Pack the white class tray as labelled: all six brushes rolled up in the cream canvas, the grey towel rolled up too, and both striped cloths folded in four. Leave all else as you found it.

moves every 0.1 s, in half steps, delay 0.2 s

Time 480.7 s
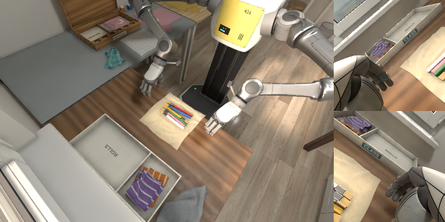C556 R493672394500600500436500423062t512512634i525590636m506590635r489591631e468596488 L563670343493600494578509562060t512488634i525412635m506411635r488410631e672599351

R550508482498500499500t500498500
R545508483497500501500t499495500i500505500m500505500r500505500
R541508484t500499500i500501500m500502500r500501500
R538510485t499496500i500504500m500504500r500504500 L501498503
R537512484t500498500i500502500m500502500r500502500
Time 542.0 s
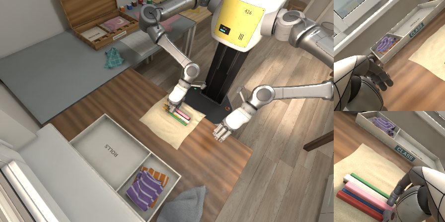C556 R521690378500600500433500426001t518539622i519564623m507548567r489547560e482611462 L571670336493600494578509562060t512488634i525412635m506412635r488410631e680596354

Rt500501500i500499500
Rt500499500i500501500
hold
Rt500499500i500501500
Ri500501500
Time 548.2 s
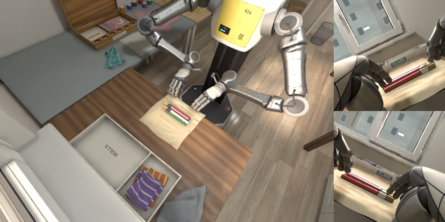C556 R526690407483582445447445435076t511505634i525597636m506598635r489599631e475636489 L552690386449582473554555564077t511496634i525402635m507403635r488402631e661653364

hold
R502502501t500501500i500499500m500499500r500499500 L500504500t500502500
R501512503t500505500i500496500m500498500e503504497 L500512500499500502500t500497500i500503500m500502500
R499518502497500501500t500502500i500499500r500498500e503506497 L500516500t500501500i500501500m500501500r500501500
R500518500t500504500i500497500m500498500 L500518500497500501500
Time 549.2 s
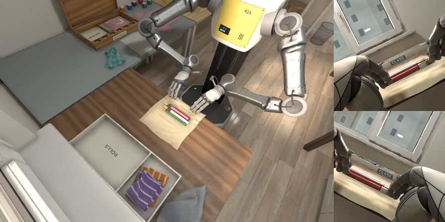C556 R526695406482580443448443437067t512510634i525591635m506595635r489595631e476639489 L551695385447580471552557563073t511495634i525406635m507405635r488406631e662656366

R492504491486500510500t500502500i500497500m500499500 L492504491488500511500t500501500i500501500m500501500
R490504491486500512500t500508499i500494500m500499500r500494500e509510492 L491504489486500512500t500495500i500505500m500503500r500506500e493506502
R490502491486500510500t500501500i500498500m500497500r500498500e507508490 L491502489486500512500t500500499i500502500m500503500r500502500e489504501
R492502491489500509500t500502500i500497500m500495500r500496500e507506492 L492502491489500509500t501496500i500505500m500505500r500504500
R494502494491500508500t500502500i500497500m500495500r500496500 L496502494491500508500t501494500i500505500m500505500r500504500
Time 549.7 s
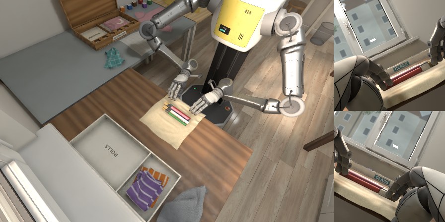C556 R523696403475571434454431444056t513516634i525586635m506591635r489588631e478642487 L549696382440571463546569556062t512490634i525412635m507411635r488413631e661658367

R497498497t501504500i500495500m500495500r500495500 L496498499t501491500i500505500m500505500r500505500
R500496500503500499500t501504500i500495500m500495500r500495500 L500496500501500498500t501491500i500505500m500505500r500504500
R502492501506500494500t501504500i500495500m500495500r500495500 L502490501506500494500t501496500i500505500m500505500r500505500
R501488503511500491500t501504500i500496500m500495500r500496500 L501488503512500489500t501496500i500505500m500505500
R501486503514500490500t501504500i500496500m500495500r500496500 L501488503514500488500t501496500i500505500m500505500r500505500
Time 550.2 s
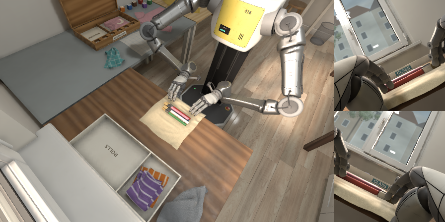C556 R522696402474569433455430445045t514520634i525580635m506582635r489581631e478642487 L548695381439569462545570555045t513480634i525419636m506419636r488419631e660658367

R501488503514500488500t501504500i500497500m500495500r500496500 L501488503514500488500t501496500m500504500
R503488503513500487500t501504500i500496500m500495500r500496500e489476501 L501488503514500490500t501496500i500505500m500505500r500504500
R501490503512500489500t501504500i500496500m500495500r500496500e490476499 L501488503512500489500t501496500m500504500r500504500
R499490502511500491500t501504500i500496500m500495500r500496500e492478499 L502490501512500489500t501496500i500505500m500505500r500504500
R501492503511500491500t501504500i500496500m500496500r500496500 L501492503511500491500t501496500r500504500
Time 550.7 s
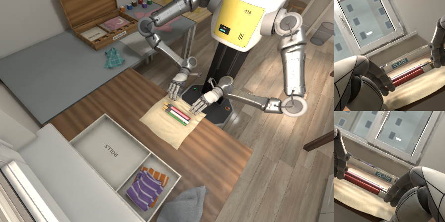C556 R523693403482580442448443437031t515526634i525574635m506574635r489574631e475636488 L548693382447580472552557563032t514475634i525427636m506426636r488426631e661654365

R501492503514500490500t501504500i500496500m500495500r500496500 L501492503511500491500t501496500i500505500m500505500r500504500
R499492502514500490500t501504500i500496500r500496500 L501492503512500489500t501496500r500504500e490480486
R502492501509500492500t501504500 L500492500509500492500t501496500
Rt500503499r500496500 Li500502499r500503500
Rt501509498i500495499m500496499r500494500 Lt501492498i500506499m500503499r500506500
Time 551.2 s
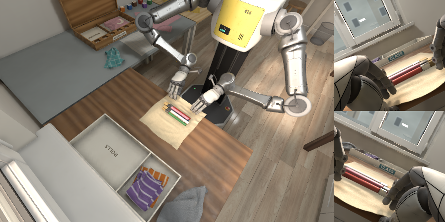C556 R523692403489587452443455431019t516532634i524568635m506568635r489568631e473631489 L548692382454587481557545569020t515469634i525433636m506432636r489432631e659650362

R501498503t500501500i501500500m501500500r500501500 L501498503t500498500i500499500m500501500r500500501
Rt500503499i500498499m500499499r500499500 Li500498501m500499500r500498500
Rt499496501i500502500m500502500r500503500
Li500499500m500499500
Rt499498501i500501501m500500501r500499500 L502498501501500498500t500499500i500503500m500502500r500502500
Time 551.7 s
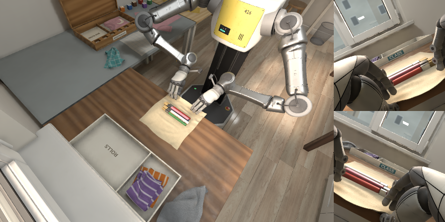C556 R523692403489587452443455431014t516536633i525566635m506567635r489566631e473631489 L548692382454587481557545569017t516466634i525433636m506432635r488432631e659650362

R501496503503500499500t500503501i500498501m500496501r500497500 L502496501i500501500m500501500r500505500
R500492500503500497500i500497500r500496500 L499492502503500497500t500494499i500504499m500501500r500506500
R500490500504500495500t501505500i500495500m500494500r500496500 L499492502506500496500t500499500i500502500m500501500r500501500
R500492500506500496500t501505500i500495500m500494500r500496500 L500492500t500497500i500505500m500505500r500502500
R499494502t501505500i500495500m500494500r500496500 L500494500503500499500t500497500i500504500r500505500
Rt501505500i500495500m500494500r500496500 Li500506500m500505500r500505500
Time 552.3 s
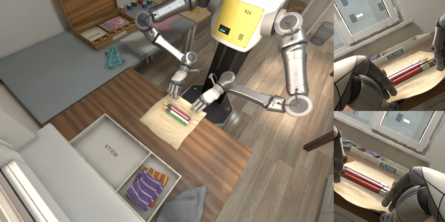C556 R523691403492589454442458430007t517539634i525563635m506562636r489562631e472629489 L548691382457589483558541570011t516463634i525437635m506434635r488437631e659648361

Rt501505500i500495500m500494499r500496500 L501498503t501496500i500505500m500505500r500505500
Rt501505500i500494500m500494499r500495500 L501498503i500505500m500505500r500505500
Rt501506500i500494499r500495500 Lt500497500i500506499m500505499r500505500
Rt501507499i499497499m500497499r500495500 Lt501497501i500505499m500505500r500505500
Rt502515495i498492497m500494497 Lt501496500m500505500
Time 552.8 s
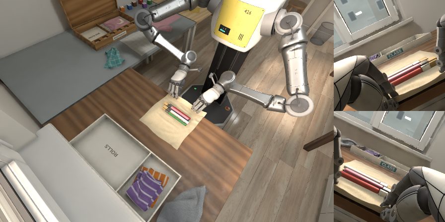C556 R523690403492589455442459430000t517543636i525556636m506555637r489555631e472629489 L548690382457589484558541570000t517458634i525444636m506443635r488445631e659648361

Rt503523491i497487495m499491495 Lt501494500m500504500
Rt503526489i496485494m499490495 Lt501493499
Rt503526489m499490495 Lt501488496i498506498m500504498
Rt503525489 Lt502479492i497511495m499507496
Rt503525490 Lt503473489i496515494m499509495
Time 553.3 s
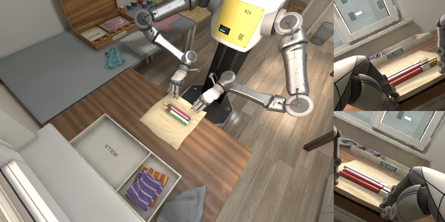C556 R523691403492589455442459430000t517545635i525555636m507555637r489551631e472629489 L548690382457589484558541570000t517458636i526445636m507446637r488449631e659648361

Rt503525490i498485494 Lt503474489
Rt503525490 Lt503475490
R500494500503500499500t503525490 L500494500501500498500t503475490i493512495
R497486497506500496500t503525490e492474498 L497486497506500494500t503475490
R494480494509500492500t503525490i494487495e493466496 L494480492509500492500t503475490
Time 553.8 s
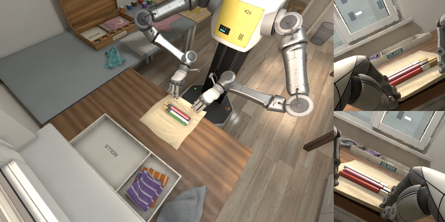C556 R523691403492589456442460429000t517545635i527554636m507555637r489551631e472628489 L548690382457589484558541570000t517456635i528448635m507446636r488449631e659648361

R492480491511500491500t503525490e493464496 L494478492511500491500t503475490i497515494
R492480491511500491500t503525490e492464498 L492478491511500491500t503475490
R492480491511500491500t503525490 L492480491512500489500t503475490
R491482489512500489500t503525489i497486494 L491482489512500489500t503475490
R489482488514500488500t503525489 L489482488514500490500t503475490
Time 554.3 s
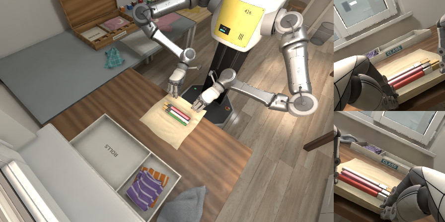C556 R521686401499593464439471426000t517545635i525554636m507555637r489551631e470619488 L547686380464593493561529574000t517456635i526446636m507447636r488449631e656640357

R487482487514500488500t503525490 L487484487514500488500t503475490
R486484485514500488500t503525490i494487495 L486484485514500488500t503475490
R489486488511500491500t503525490m499489495 L491488489511500491500t503475490
Rt503525490 L497492495t503475490
R500496500t503525490i495486494 L501496498501500498500t503475490
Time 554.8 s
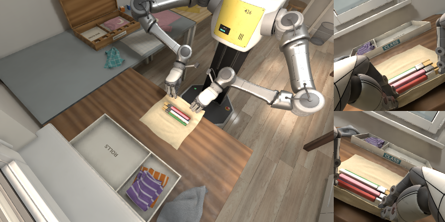C556 R518682397510597476437488424000t518546635i527554636m507555637r489551631e469609488 L544682377475597505563512576000t517456635i526446636m507447636r489449631e652631354

R502498501500500500500t503525490 Lt503475490e495490496
Rt503525490e502496494 Lt503475490
Rt503524490 L501498503t503475490
Rt503524490 Lt503475490
Rt503524490 Lt503475490
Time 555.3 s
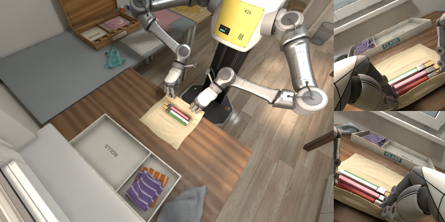C556 R518682397511597478437489423000t518546635i526555636m507555638r489551631e469608487 L543682376476597507564510576000t517456635i526446636m507447636r489449631e652630353

Rt503524490 Lt503475490
Rt503524490 Lt503475490
Rt503524490 Lt503475490
Rt503524490 Lt503475490
Rt503524490 Lt503475490
Rt503524490 Lt503475490
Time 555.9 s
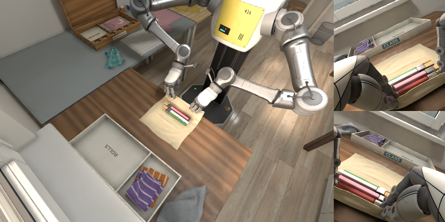C556 R518682397511597478437489423000t518546635i526555636m507555638r489551631e469608487 L544682376476597507564510576000t517456635i526446636m507447636r488449631e652630353

Rt503524490 Lt503475490
Rt503524490 Lt503475490
R498496499503500497500t503524490 L498496499503500497500t503475490
R492490493509500492500t503524490 L492492491509500492500t503475490
R486486485514500488500t503524490 L486486485514500488500t503475490
R487486483517500487500t503524490 L487486483517500487500t503475490
R488490484517500487500t503524490 L487488483517500487500t503475490
R486492485515500486500t503524490e506462483 L488492486515500486500t503475490e487482494
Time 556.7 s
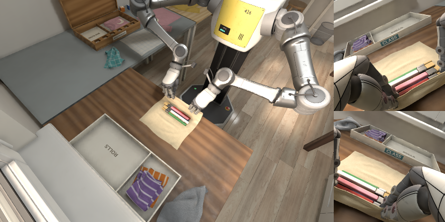C556 R516680394518597487436502423000t518546635i526556636m507556638r489551631e469602486 L541680374484597516564498577000t517456635i526445636m507446636r488449631e649624351

R486494485515500486500t503524490 L488494486515500486500t503475490e477470495
R486496485517500487500t503524490 L486496485515500486500t503475490
R487498483517500487500t503524490 L485500482517500487500t503475490m499509496
R487500483517500487500t503524490 L487502483517500487500t503475490i495515494
R486502485516500488500t503524490 L487502483515498486500t503475490
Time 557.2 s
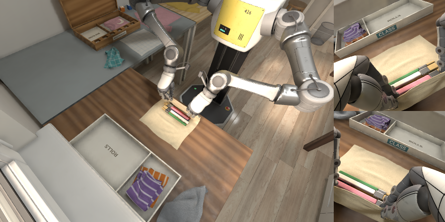C556 R513680390532595502438523425000t518546635i526556636m507556638r489551631e471593481 L538680370497595531563477575000t517456635i526446636m506447636r489449631e643616350

R488504486516500488500t503524490 L488502486515500486500t503475489
R488504486514500488500t503524490 L488504486514500488500t503474489
R488504486514500488500t503524490 L488504486514500488500t503474489i499517493
R487506487514500488500t503524490 L490506486514500488500t503474489
R487508487514500490500t503524490 L490508486513500487500t503474489
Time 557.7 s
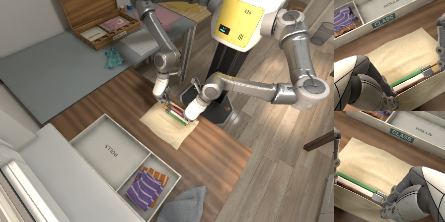C556 R509681386543589516442541430000t518546635i526556636m507556638r489551631e474590475 L535681366508589545558459570000t517457635i522444636m506448636r489449631e635613351

R489508488514500490500t503524490e516510469 L489508488512500489500t503474490
R489508488514500490500t503524490e519510468 L489508488512500489500t503474490
R494508492511500493500t503524490 L492508491509500490500t503474490e466500508
R499504497506500496500t503524490 Lt503474490
Rt503524490 Lt503475490
